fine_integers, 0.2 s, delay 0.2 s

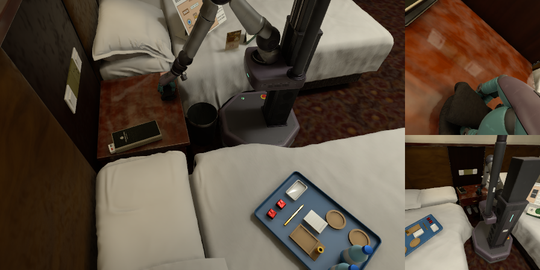R 579 43 576, 0 0 -100, 99 11 0, 22, tips 15 30 124, 24 66 125, 6 67 125, -10 41 64, -21 40 57. Base. Camera 476 1063 1546, -5 -59 -80, -100 10 -1
57913,4320,57600,20938,23397,8,2199,1523,2977,12375,2368,6639,12480,618,6712,12509,-990,4053,6365,-2107,3961,5725,0,0,0

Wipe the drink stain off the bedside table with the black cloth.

57947,4347,60560,20943,23404,9,8794,1551,-816,12399,2378,9946,12565,622,10241,12582,-987,4064,6542,-2109,3963,5894,4,-1,0
